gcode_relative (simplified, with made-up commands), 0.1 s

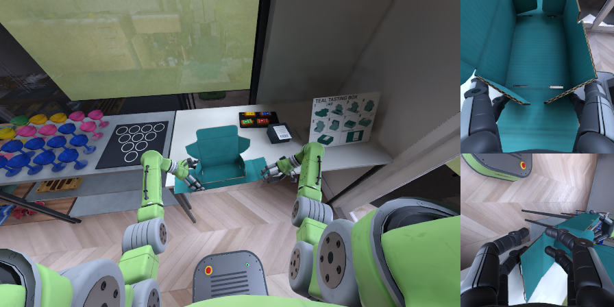R 478 -245 791, -3 71 -71, -4 70 71, 26, tips 18 -21 146, 18 21 147, -18 21 147, -18 -22 147. L 531 100 789, 6 -67 -74, -100 -7 -2, 126, tips 18 82 144, 18 -87 141, -18 -53 148, -18 66 147. Base. Head -7 52. Camera 104 -11 1499, 62 -7 -78, -12 -99 0

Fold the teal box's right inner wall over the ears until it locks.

T1 G91 G1 X3.9 Y7.4 Z15.4 A-2.9 B-0.3 C-0.3 S25.8
T2 M100 (thumb) -3.0 19.9 -12.8
T2 M100 (ring) 0.0 5.4 -2.2
